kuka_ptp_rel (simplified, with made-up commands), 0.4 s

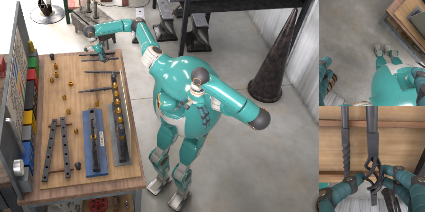R joints -60 60 64 101 -90 108 -82, -1 -634 947, -26 17 -95, -59 -81 1, 25, tips 0 -20 143, 12 22 146, -12 23 146. L joints 132 80 -65 112 -42 113 -15, 276 208 1275, 0 0 -100, 0 -100 0, 126, tips 0 75 145, 12 -74 147, -12 -74 147. Torso joints 473. Base. Camera 1212 689 2446, -55 -39 -73, -63 78 6

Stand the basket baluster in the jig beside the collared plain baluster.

R: PTP_REL {A1 0.85, A2 0.49, A3 0.58, A4 1.27, A5 1.01, A6 -0.13, A7 -0.06}
R: GRIP(10.0)
